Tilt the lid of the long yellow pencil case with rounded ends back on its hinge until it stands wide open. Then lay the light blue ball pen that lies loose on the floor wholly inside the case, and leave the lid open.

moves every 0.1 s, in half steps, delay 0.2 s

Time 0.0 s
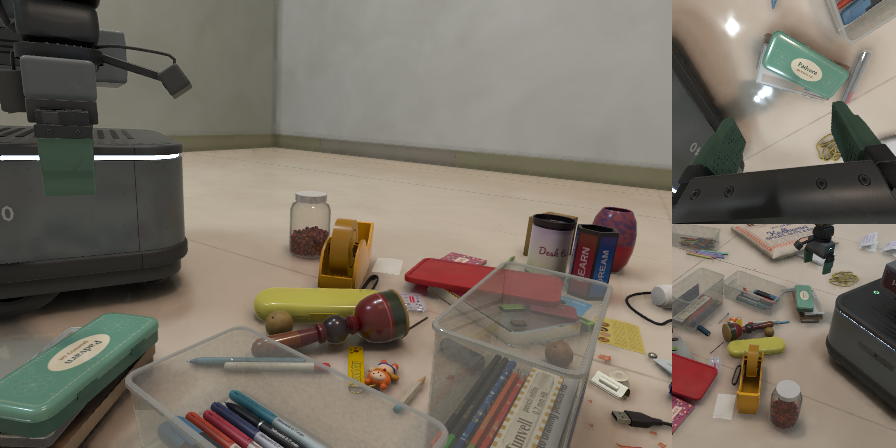C514 R438520360500600500547500412094e416395391

hold
R506504506500502500500
R516510514500504500500
R529518531500506500500
R547528549500510500500
R560538562500512500500
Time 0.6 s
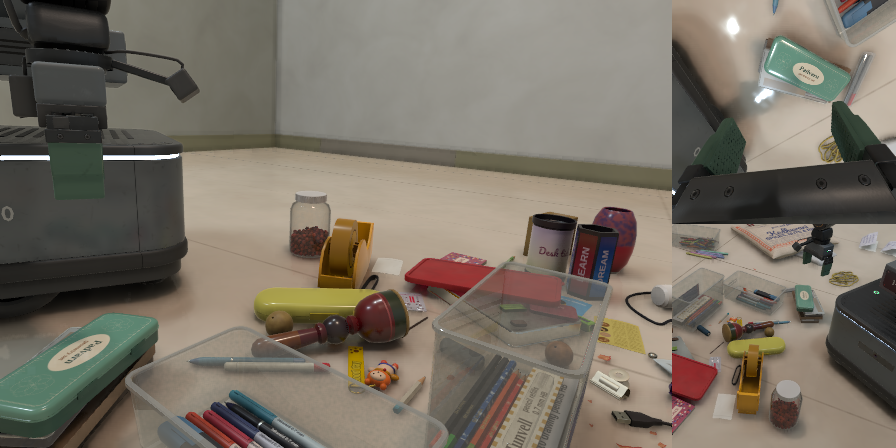C514 R441522362500600500546500411094e418396392

R566542566500514500500
R568542570500516500500
R568540570500516498500
R568542568500514498500
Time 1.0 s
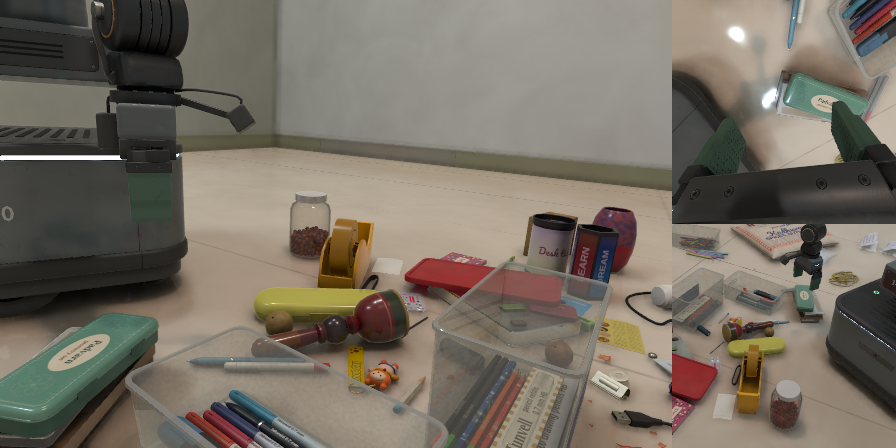C514 R453530376499600500537500407094e428401397

R570542568500514500500
R568542570500514500500
R568542570500516498500
R566540568500516498500
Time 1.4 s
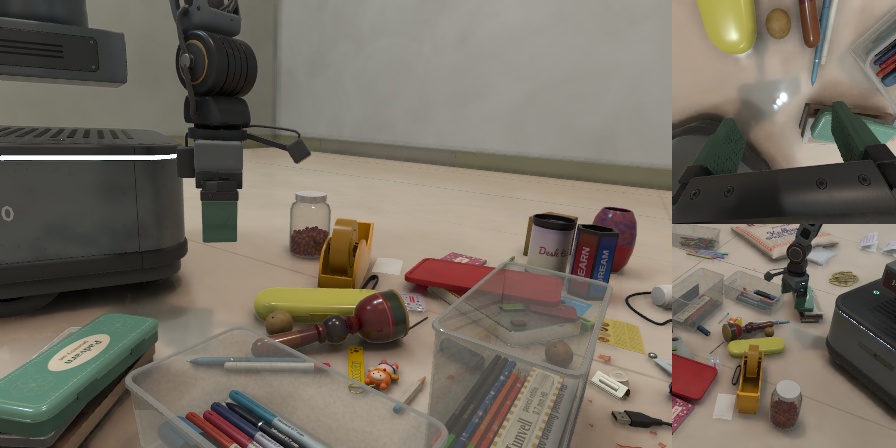C514 R466538389499600500527500404094e440410406

R562536562502514500500
R551530552502510500500
R533520533500506498500
R517510519500504498500
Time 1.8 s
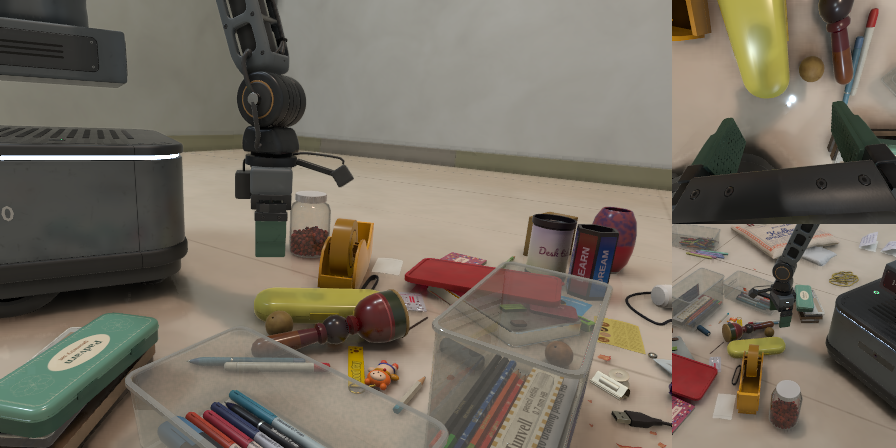C514 R480547404499600500516500401094e448420417

hold
hold
R502502500500500500460
R506508502500500500460
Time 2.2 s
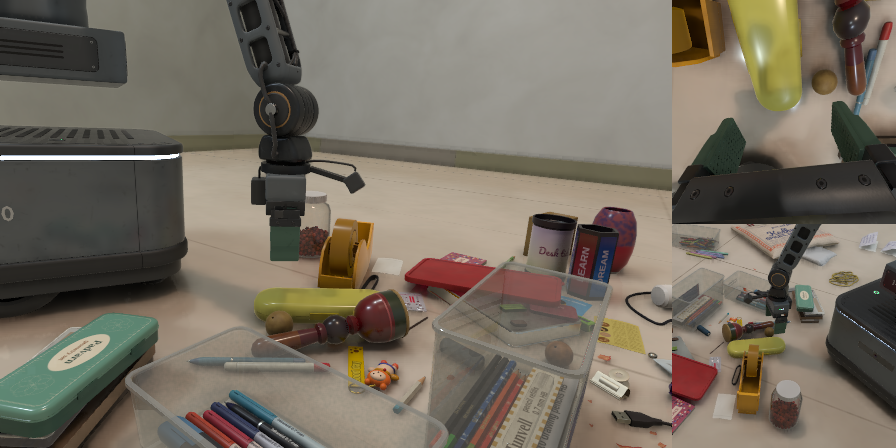C514 R485550408500600500513500401094e450424421

R514518504500502500460
R526530507500504500500
R536542509500504500460
R540548511500506500460
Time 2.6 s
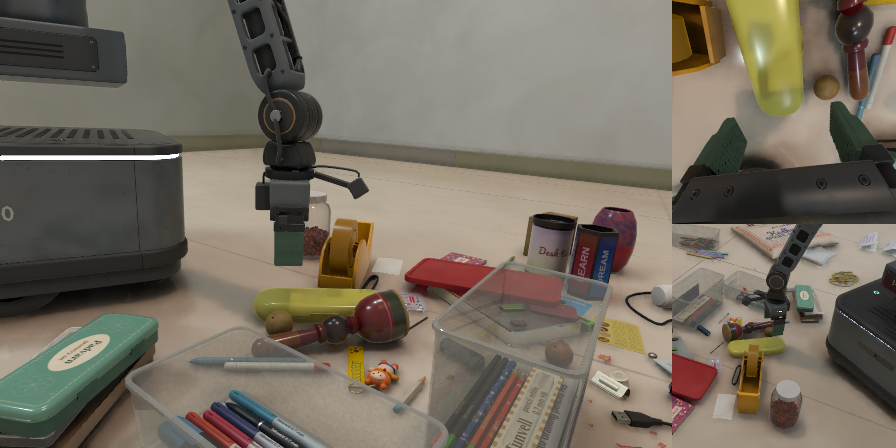C514 R487552409500600500512500401086e451426421

R540546511500506500460
R530536509500504500460
R518524507
R510510502500502498500
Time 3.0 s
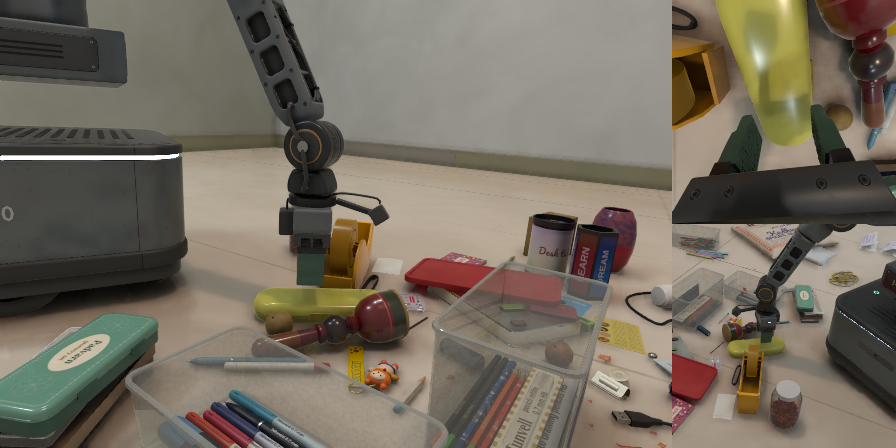C514 R495561411499600500508500400055e451440425

hold
hold
hold
hold
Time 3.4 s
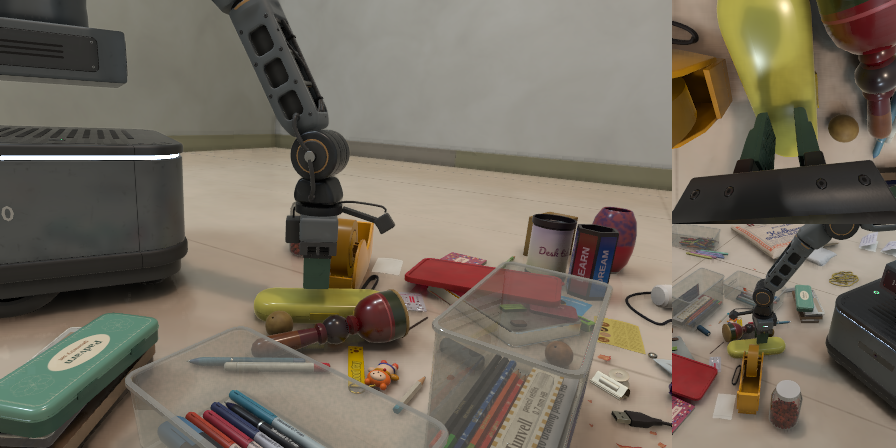C514 R497564412500600500507500400024e451445426

hold
R500506500
R502512500
R502516500
R502518502
R504516500
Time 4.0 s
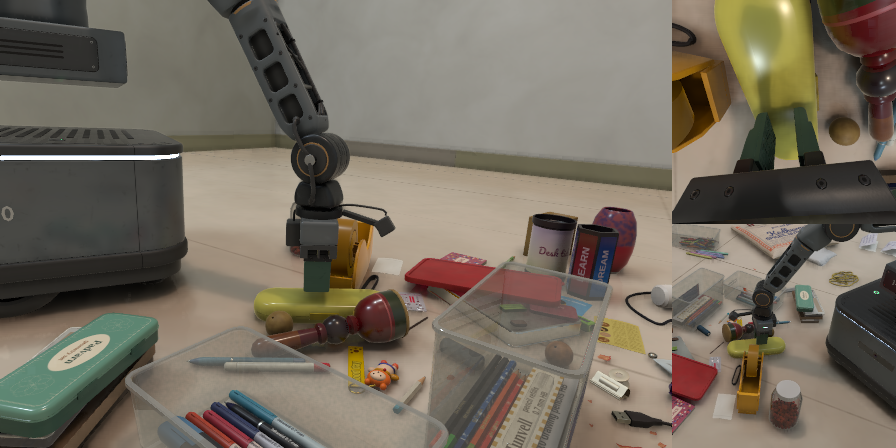C514 R498566412500600500507500400024e451446426

R500514502
R492508506500502500500
R480504511500504500500
R466504513500508500500
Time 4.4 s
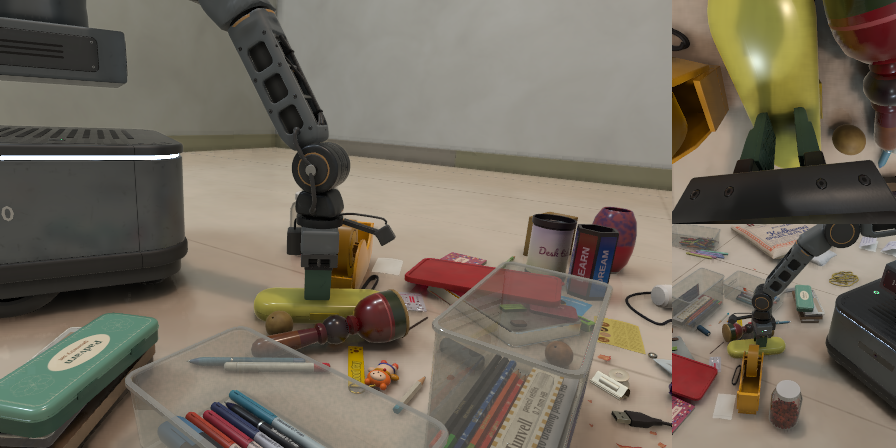C514 R498569412500600500507500400024e450451426

R456504511500512500500
R452504505500514500500
R450504503500514500500
R450504501500514502500
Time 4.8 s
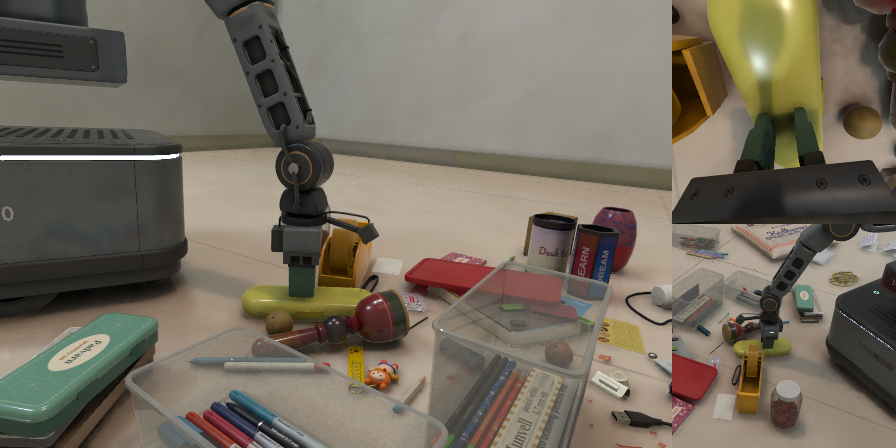C514 R492569414500600500501500400024e451446426

R450504499500514502500
R458504499500512500500
R466504499500510500500
R480504499
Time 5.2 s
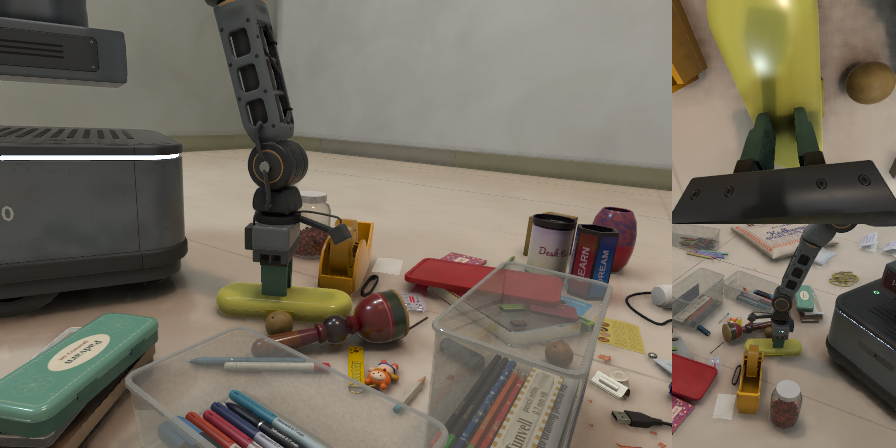C514 R482569414500600500491500400024e451441424

hold
hold
R498494500500500500540
R500486500500500500540
R502482498502500500540
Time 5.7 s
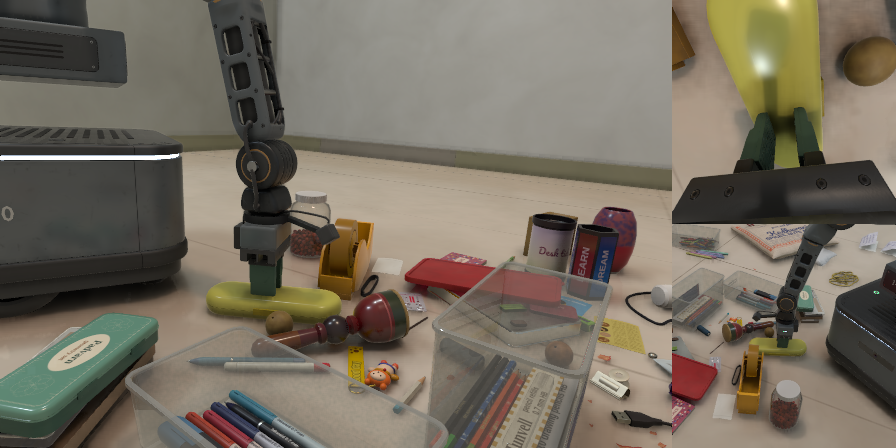C514 R478569414500600500487500401024e451439423

R500486498504500500540
R502496494510498498540
R500506492518498499536
R500512490524496499500
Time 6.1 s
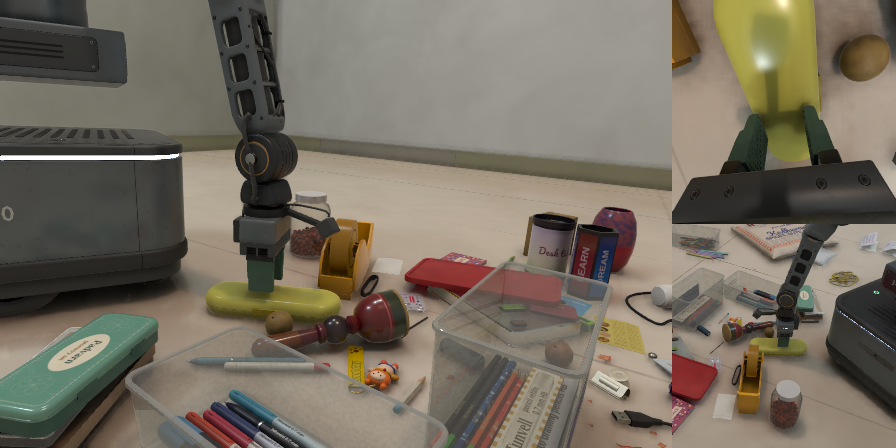C514 R478566414500600501487501401046e451436422

R502512488528494497500
R504512490528494495500
R504510490524496495500
R500506494514498498500
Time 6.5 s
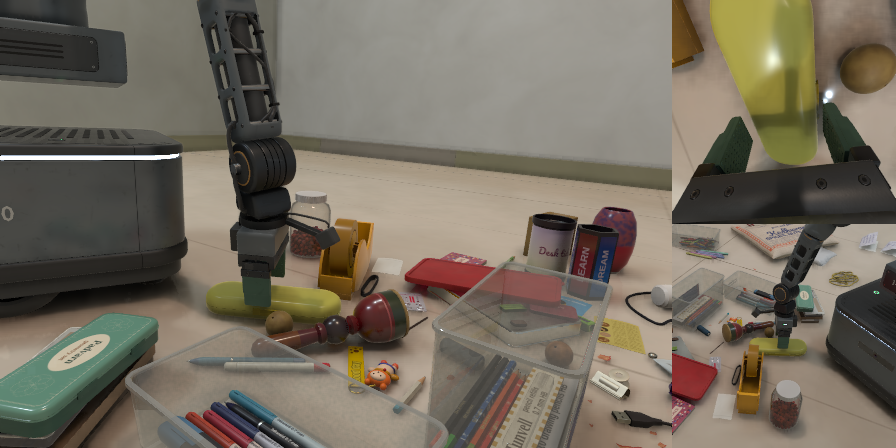C514 R478568412501598518490518402082e448441416

hold
hold
hold
R498510502500504500497
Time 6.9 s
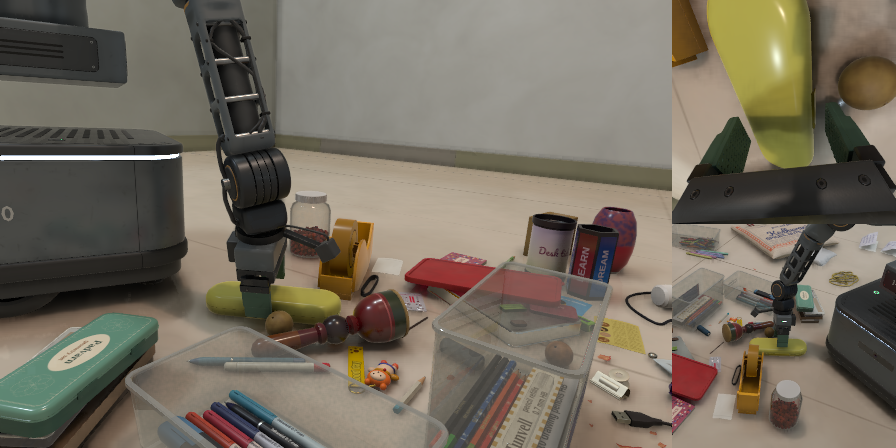C514 R478569410502596529492529405082e445445412

R496518504500506500500
R496520504502506500500
R500516504504502498500
R502514508504500498497
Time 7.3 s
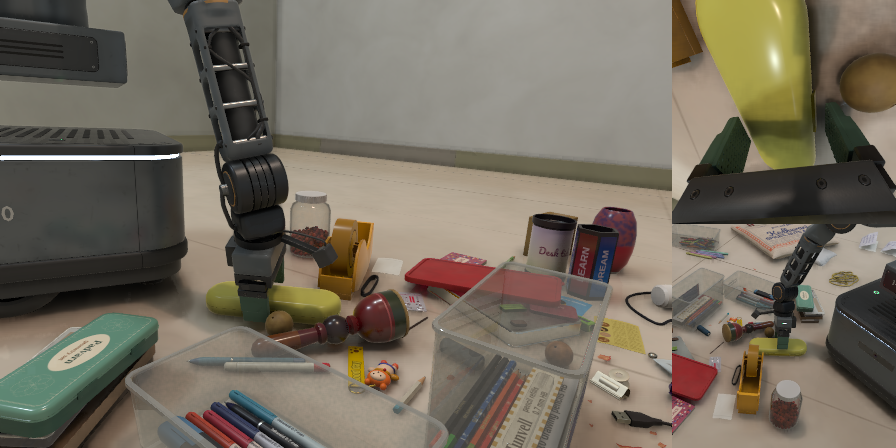C514 R478572411503596529489529405080e445447412

R502512514504500500500
R502512516504502500497
R502510516502502500500
R500506510502500500497
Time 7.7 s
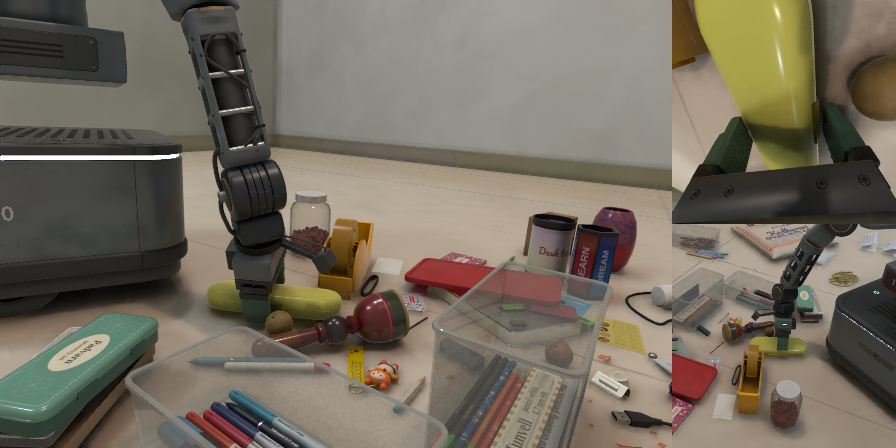C514 R478572413504594535489535407075e444449412

R500504506
R500504504500500500497
hold
R498502500498500500497
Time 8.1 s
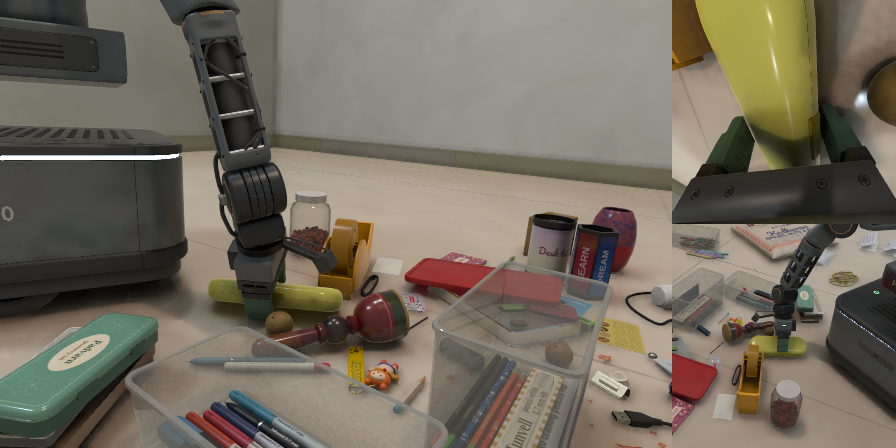C514 R478573415504592538489538408071e444450413

hold
hold
R500500500498500500497
R500498500
R500496500494500500500
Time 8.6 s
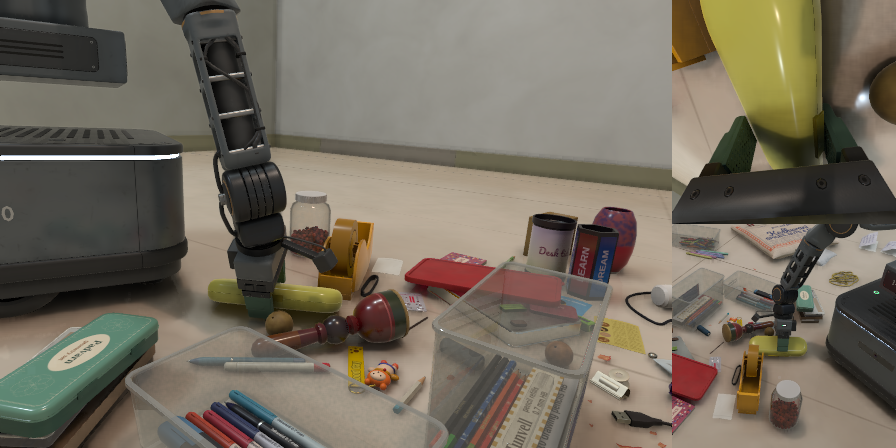C514 R478573415504592538489538408068e444450413

R500496502492500500500
R500496504490500502497
R500496504490500502500
R500494502488500502497
